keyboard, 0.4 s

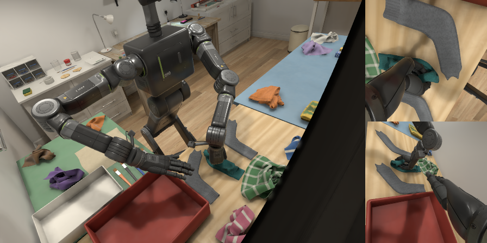R -178 661 482, 6 100 0, 100 -5 6, 28, tips 56 104 74, 26 141 100, 4 153 102, -17 145 97, -40 123 85. L 5 786 677, -10 60 79, -8 -80 60, 6, tips 15 -39 122, 21 -60 124, 4 -59 124, -13 -57 122, -28 -59 109. Base. Camera 1619, -11 64 76, 99 17 0

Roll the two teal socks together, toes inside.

L> d2 f2 s10 k9 q3 l1 z4 thumb -1 13 4 index 0 -7 2 middle 0 -4 2 ring 0 -6 0 little 0 -6 0
